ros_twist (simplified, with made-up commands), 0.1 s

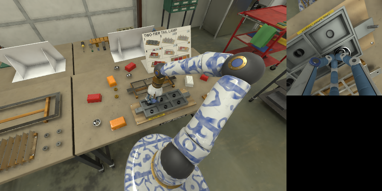R 437 -42 896, -1 14 -99, 81 58 7, 2, tips 0 -7 147, 9 6 147, -8 5 146. Base. Camera 12 131 1547, 59 -16 -79, -26 -97 0

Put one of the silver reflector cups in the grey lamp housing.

twist: {linear: {x: 0.000, y: 0.000, z: 0.000}, angular: {x: 0.00, y: 0.00, z: 0.00}}
gripper: {position: 0.004}
thumb: {thumb_x: 0.000, thumb_y: -0.012, thumb_z: 0.001}
index: {index_x: 0.013, index_y: 0.012, index_z: 0.004}
middle: {middle_x: -0.016, middle_y: 0.009, middle_z: 0.003}
cmd_vel: {linear: {x: 0.000, y: 0.000}, angular: {z: 0.00}}
